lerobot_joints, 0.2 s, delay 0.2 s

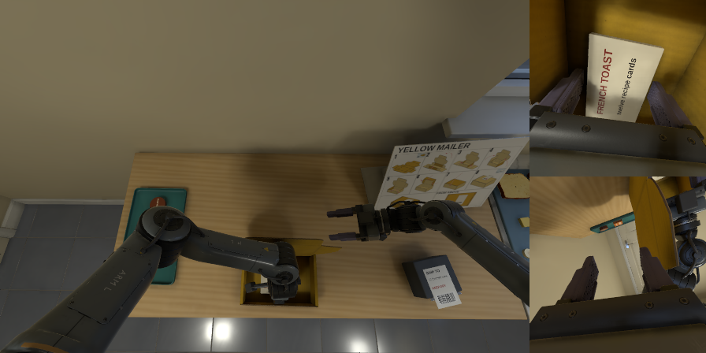R joints 18 58 -53 88 -49 38 17, 348 -203 1017, -3 93 -37, -99 3 15, 60. L joints 49 -2 -119 82 -58 -38 83, 191 -45 857, 0 0 -100, 100 -3 0, 92. Torso joints 736. Base. Head 0 69. Camera 216 0 1763, 36 0 -93, 0 -100 0
{"right_j1.pos": 18.2, "right_j2.pos": 57.6, "right_j3.pos": -53.1, "right_j4.pos": 87.6, "right_j5.pos": -48.6, "right_j6.pos": 38.3, "right_j7.pos": 17.3, "right_grip.pos": 64, "left_j1.pos": 48.6, "left_j2.pos": -2.4, "left_j3.pos": -118.5, "left_j4.pos": 82.5, "left_j5.pos": -58.4, "left_j6.pos": -37.5, "left_j7.pos": 83.3, "left_grip.pos": 98, "t1.pos": 736.3, "forward.pos": 0.0, "left.pos": 0.0, "turn_left.pos": 0.0, "pan.pos": 0.1, "tilt.pos": 68.8}

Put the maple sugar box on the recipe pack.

{"right_j1.pos": 18.2, "right_j2.pos": 57.5, "right_j3.pos": -53.1, "right_j4.pos": 87.5, "right_j5.pos": -48.6, "right_j6.pos": 38.2, "right_j7.pos": 17.2, "right_grip.pos": 64, "left_j1.pos": 53.6, "left_j2.pos": 2.1, "left_j3.pos": -114.0, "left_j4.pos": 97.3, "left_j5.pos": -69.8, "left_j6.pos": -39.0, "left_j7.pos": 94.4, "left_grip.pos": 80, "t1.pos": 736.8, "forward.pos": 0.0, "left.pos": 0.1, "turn_left.pos": 0.0, "pan.pos": 0.2, "tilt.pos": 68.8}
